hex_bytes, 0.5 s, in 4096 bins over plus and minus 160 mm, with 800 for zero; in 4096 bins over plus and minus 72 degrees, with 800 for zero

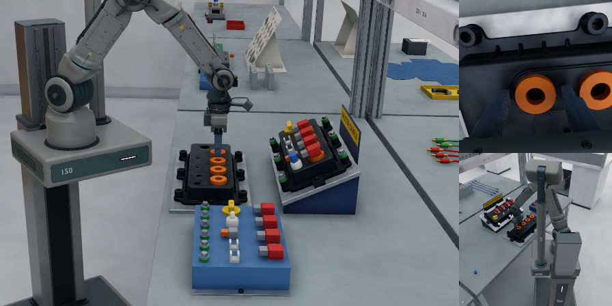R -13 700 1853, -1 100 0, 2 0 -100, 57. Base. Camera 780, 1 36 93, 100 -3 0

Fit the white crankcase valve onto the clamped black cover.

839B7F5DD7FD7FE80299F800800800
